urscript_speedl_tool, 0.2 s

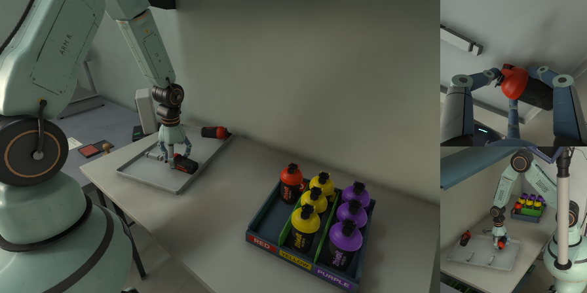R -192 476 725, -8 100 4, 86 9 -50, 56, tips 0 -35 146, 32 18 146, -32 18 146. Base. Camera 516, -3 51 86, 100 5 0

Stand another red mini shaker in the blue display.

speedl(in_tool([-0.001, 0.000, -0.020, 0.00, 0.00, 0.00]), a=5)
rq_move(182)
set_thumb([0.000, 0.000, 0.000])
set_index([0.000, 0.000, 0.000])
set_middle([0.000, 0.000, 0.000])
set_base([0.000, 0.000, 0.00])
